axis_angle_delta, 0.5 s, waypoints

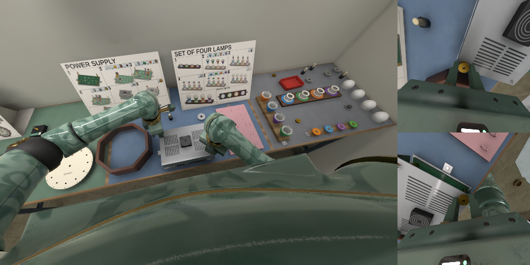R 280 -111 71, 0 1 -100, -73 -68 -1, 23. L 415 105 72, 0 1 -100, -99 -13 0, 24. Base. Camera 101 -13 629, 44 -9 -89, -21 -98 0

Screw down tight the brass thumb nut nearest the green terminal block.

right position: -0.1 -0.1 -0.1; rotation: -0.01 0.00 1.00 26.0; gripper: 3.8
left position: 0.0 0.0 0.0; rotation: 0.00 0.00 1.00 25.5; gripper: 3.9
base: 0.0 0.0 0.0
